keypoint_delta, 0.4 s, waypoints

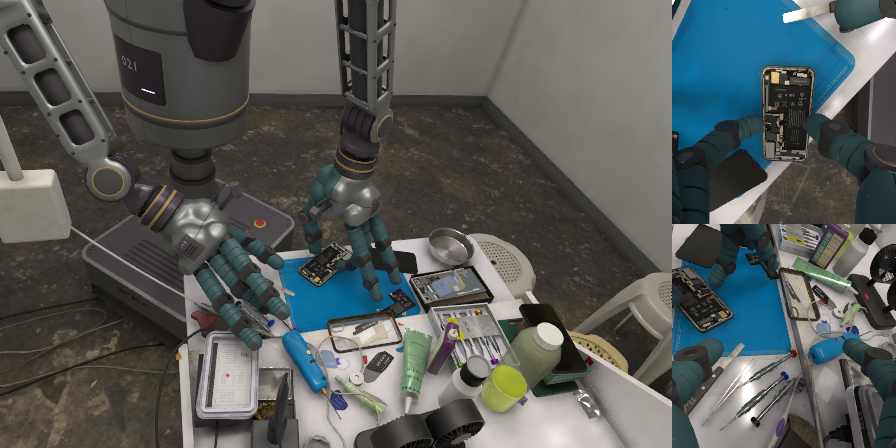R -8 711 579, 84 53 -13, 8 -36 -93, 152, tips 0 -92 231, 37 164 207, 0 88 234, -37 164 206. L 111 768 727, -5 99 -10, -80 2 60, 51, tips 0 41 232, 37 -153 216, 0 -38 234, -37 -158 212. Camera 789, 11 67 73, 99 -16 0

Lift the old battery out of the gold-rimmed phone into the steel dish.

R500500500500498496499501505t500502501i500501500m500500501r500500501 L478487483497499505521503529t500501500i500494495m500499500r500492493
